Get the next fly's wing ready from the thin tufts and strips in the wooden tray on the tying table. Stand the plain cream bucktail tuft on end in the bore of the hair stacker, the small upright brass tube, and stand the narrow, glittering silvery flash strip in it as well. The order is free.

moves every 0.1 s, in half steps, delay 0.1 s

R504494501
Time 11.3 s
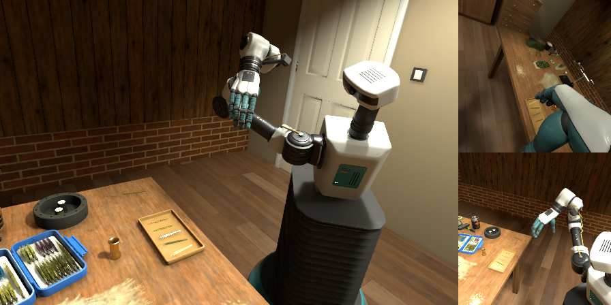C522 R518557459500600500484500401096t515488623i521606624m504606625r487607622l472604602e505564538

Rm500498500
Ri498500500m500481499r500489501l500498501
Ri496500500m500456485r500458494l502476507
Ri495500500m502445462r502437467l506446496
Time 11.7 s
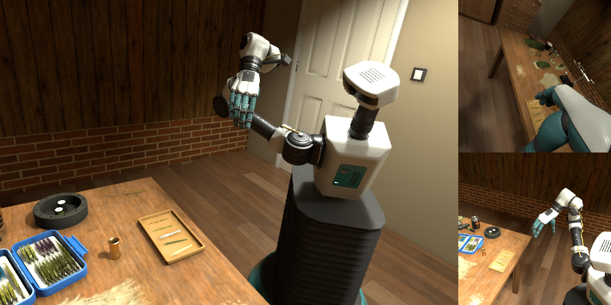C522 R518557459500600500484500401096t515488623i520606624m504594625r487600622l472602603e505564538

Rm502459456r503449447l507439468
Ri498500500m502482469r502476456l505461455
Rl501489465
Rm500499493r500500496l500501484
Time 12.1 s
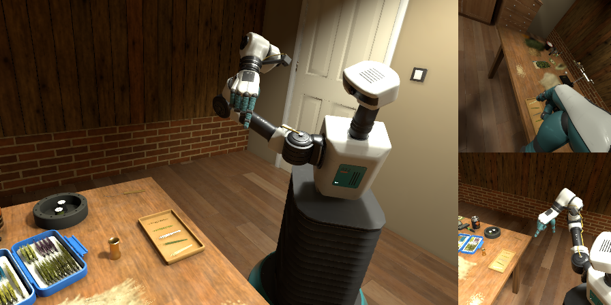C522 R518557459500600500484500401071t515488623i516604624m506544580r490539572l479538570e505564538

Rr500500498l500501494
R505490503r500501496l501500497e490504492
R505480505498500500500e486496491
R505466505r500500498e479484488
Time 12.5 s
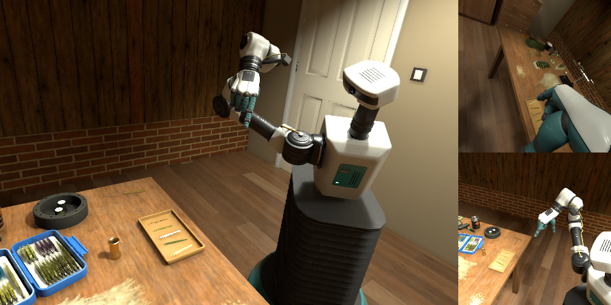C522 R518556459500600500484500401072t515488623i516605624m506543575r490540567l479539560e505564538

R505454505r500500499e474472485
R505442505e485450499
R505436503e506430517
R506440501e498440509
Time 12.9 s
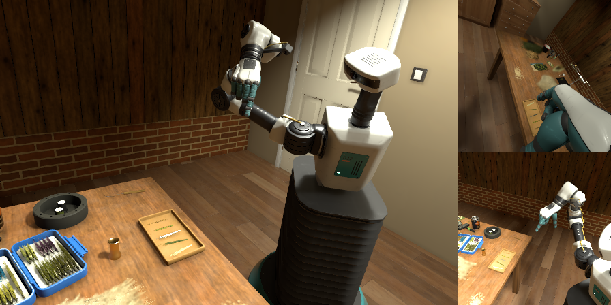C522 R518547460500600499484499401072t515488623i516605624m506543575r490540566l479539560e503557539

R506444501e485452495
R504448499498500500500e472464484
R503448497e482460492
R506446499498500502500e492452502
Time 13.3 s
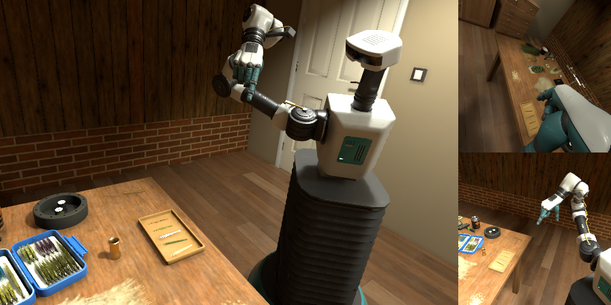C522 R518537460500600499484499401072t515488623i516605624m506543575r490540566l479539560e503544541

R508442508497500503500e495454507
R508436517495500503500e496460511
R509436521492500502500e492468508
R507438521494500501500e491470504
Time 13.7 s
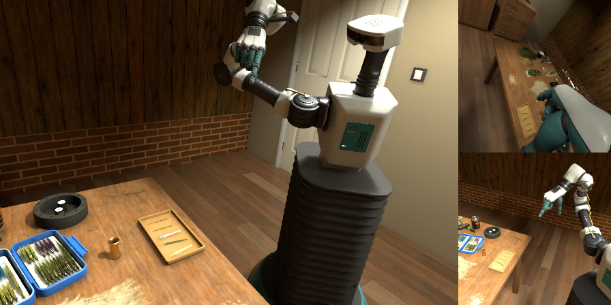C522 R518526462499600496484496401072t515488623i516605624m506543575r490540566l479539560e503533544

R508438519494500501500e489470505
R508438519494500501500e491468506
R508438519494500501500e493466506
R508442517494500501500e481476490
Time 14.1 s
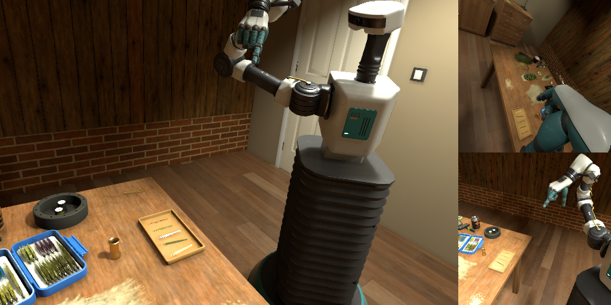C522 R519514466498600492484491402072t515488623i516605624m506543575r490540566l479539560e503526547

R507452513e419528381
R505468505498500500500e416540359
hold
hold
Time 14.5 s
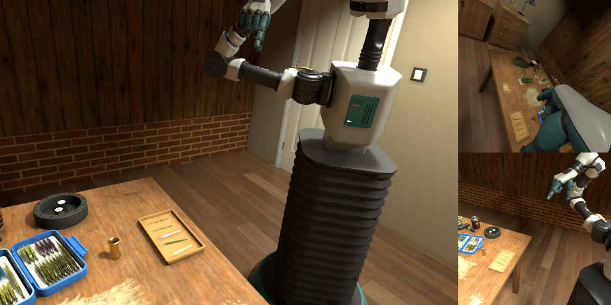C522 R519506469498599488484488402072t515488623i515605624m506543575r490540566l479539560e493526533

R506496501
hold
hold
R504492499500500500500
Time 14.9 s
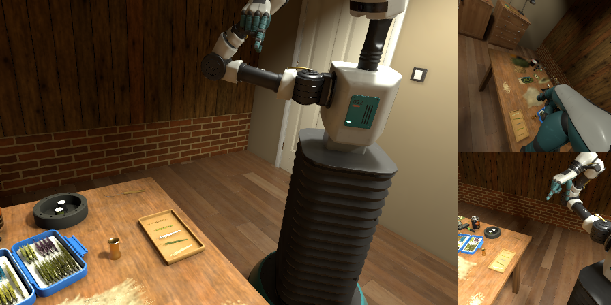C522 R520507469497599489484489402072t515488623i515605624m506543575r490540566l479539560e491528529

R503492497
R503492493500498500500
R499492486502494500500
R495494479504490501500
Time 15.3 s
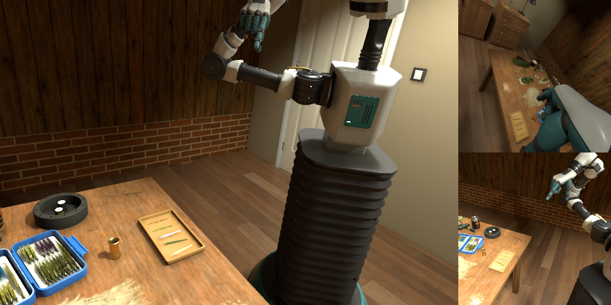C522 R519507468498599489485489402072t515488623i515605624m506543575r490540566l479539560e491527529

R493494469504486501500e497496486
R489498460504482501500
R483500453506480501500
R479506445506478501500
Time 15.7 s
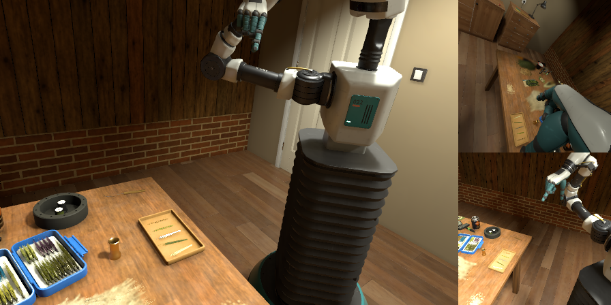C522 R516508462498600493496493400072t515488623i515605624m506543575r490540566l479539560e491527527

R475512436506476501500
R470520431506476501500
R465530426506474499500
R457542422504474499500
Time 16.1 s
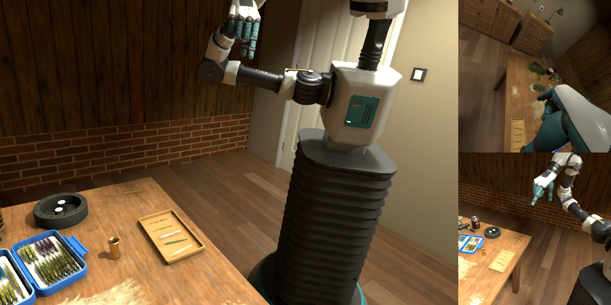C522 R510512449500600498513498401072t515488623i515605624m506543575r490540566l479539560e489529518

R454552422504476501500e497512480
R450564423504478501500e493526463
R448580424504478501500e493532463
R443594429504478501500e497530476
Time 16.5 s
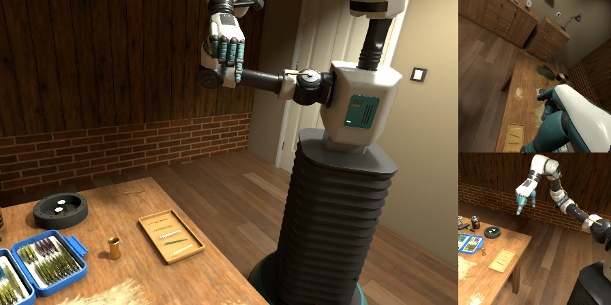C522 R500525434501600502530502405072t515488623i515606624m506543575r490540566l479539560e488531513

R443602439503480503500e497530478
R441612448503482505500e498532484
R442620460505484505500e501534487
R444624472505486505500e502532491
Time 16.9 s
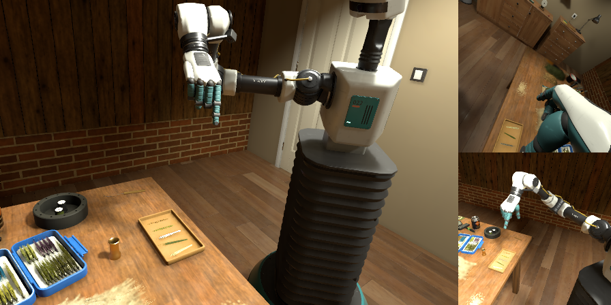C522 R487548422499600506543506410072t515488623i515606624m506543575r490540566l479539560e487539507

R447624485506488507500
R452622497506488507500
R454614506506488507500
R462604513508490506500
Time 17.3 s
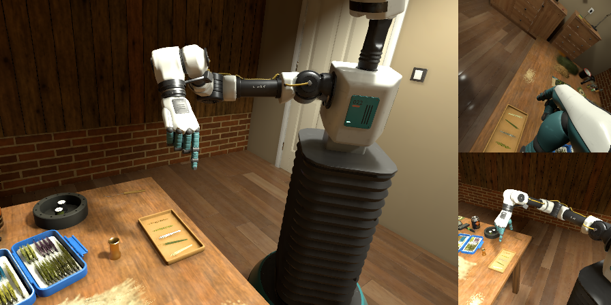C522 R476574419495599510551511414072t515488623i515605624m506543575r490540566l479539560e488545507

R467598518508492506500
R473580518506492507500
R478564521506494507500
R484548518503496505500
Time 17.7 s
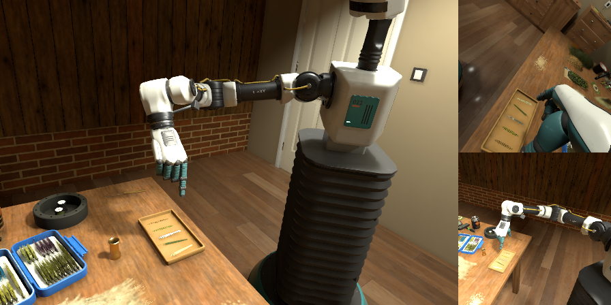C522 R469594423491598515555517419072t515488623i515605624m506543575r490540566l479539560e489552507

R491530514503496503500
R498514509
hold
hold
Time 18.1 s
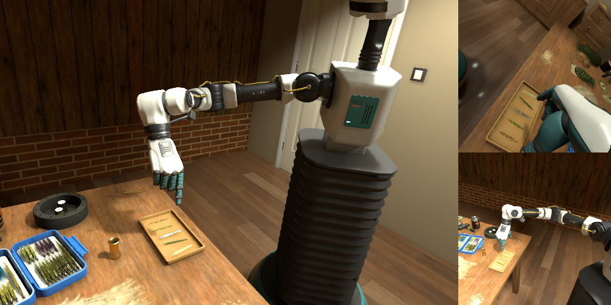C522 R467600425488598516557520420072t515488623i515605624m506543575r490540566l479539560e489554507

hold
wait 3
R505492505
hold
hold
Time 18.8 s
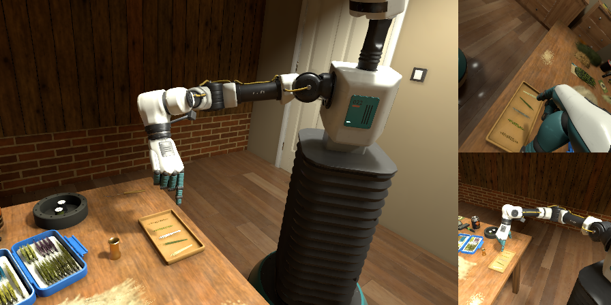C522 R467600425488598517557520420072t515488623i515605624m506543575r490540566l479539560e489553508

hold
hold
R502512502t500510501i500490501
R502528502t500505502i500495502m500500499l500500499
R502550502t500520503i500481503m500500497r500501498l500500498
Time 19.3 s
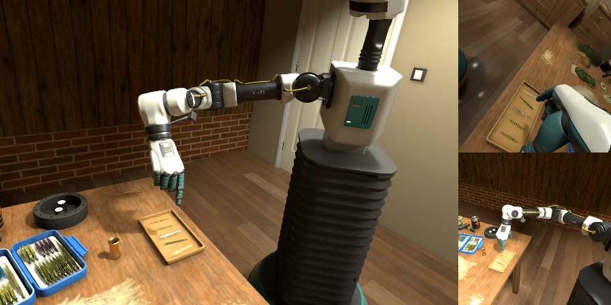C522 R467602425488598516557520420064t515493624i515599625m506543575r490540566l479539560e489552508

R502560502t500504501i500497501m501500500r500501500l500500499
R502554502t500515501i500484501m500500499r500500499l500500499
R502536502t501524499i501478498m500500497r500500497l501501498
R502516502t501533498i502469496r500500497
